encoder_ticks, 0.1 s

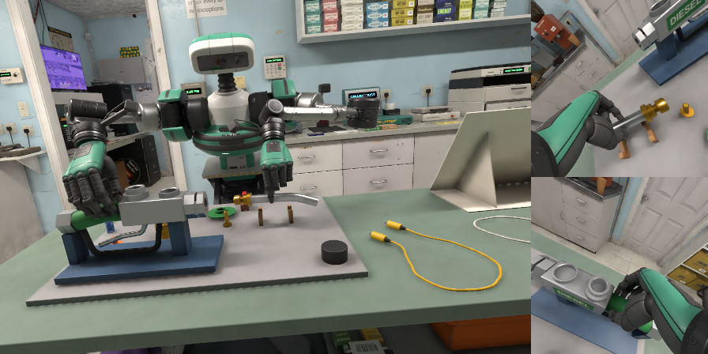R joints 109 52 -92 89 81 -56 45, 654 -197 146, -1 27 -96, 100 0 -1, 29, tips 15 24 124, 21 67 125, 4 69 125, -13 69 121, -28 65 109. L joints 91 52 -78 122 51 -81 69, 520 121 91, 1 -1 -100, -100 1 -1, 5, tips 14 -33 124, 17 -63 125, 6 -44 67, -10 -40 60, -21 -40 54. Torso joints 177. Base. Camera 1233 111 329, -97 0 -26, 2 100 -9
3287,2643,997,3058,2973,1414,2565,29,15,24,124,21,67,125,4,69,125,-13,69,121,-28,65,109,3080,2641,1155,3436,2624,1124,2836,5,14,-33,124,17,-63,125,6,-44,67,-10,-40,60,-21,-40,54,177,0,0,2048

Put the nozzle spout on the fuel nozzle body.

3282,2640,994,3053,2971,1417,2566,14,18,58,111,20,47,118,5,59,122,-12,64,120,-28,64,109,3114,2572,1161,3304,2654,1138,2779,0,19,-67,108,21,-30,108,6,-44,66,-10,-40,58,-21,-40,53,179,0,0,2048
